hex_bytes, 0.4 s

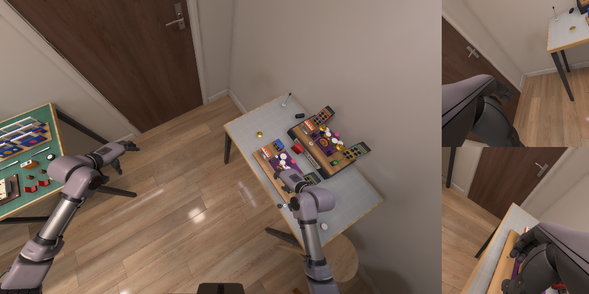R 276 783 128, 1 100 1, -40 -1 92, 36, tips 15 20 124, 23 72 125, 5 71 125, -11 40 66, -27 38 59. L -392 676 204, 0 100 0, -38 0 -93, 96, tips 15 12 123, 26 -105 124, 5 -106 125, -16 -106 122, -40 -102 103. Base. Head 0 69. Camera 1707, 0 93 36, 100 0 0

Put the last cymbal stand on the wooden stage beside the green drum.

8C73FF86280F8028A99B88017E78037FF8197FD8008187FD800800800800800800800800800800800800000800800800800800800800800800800800800800800800800800800800800
